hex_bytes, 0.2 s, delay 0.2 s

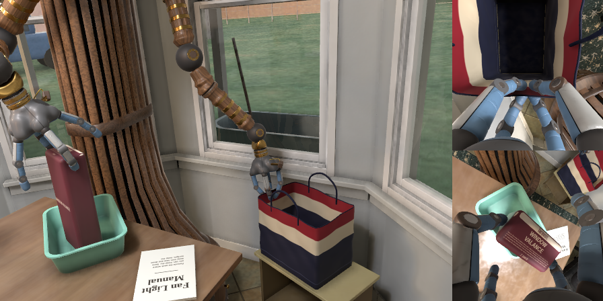R -479 350 952, 27 93 24, 67 0 -74, 119, tips 0 -66 179, 115 0 177, 0 73 179, -115 0 177. L 131 781 1453, 15 97 -21, -15 -18 -97, 12, tips 0 18 178, 16 1 179, -1 -14 179, -14 -1 179. Camera 1355, -3 36 93, 100 8 0

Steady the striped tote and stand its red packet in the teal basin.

8207FD7AF8008008005D58007F180180080080080482880280080080083083471A800800800E6C80081B7FF81B7F78037FF7EF8037F0800802
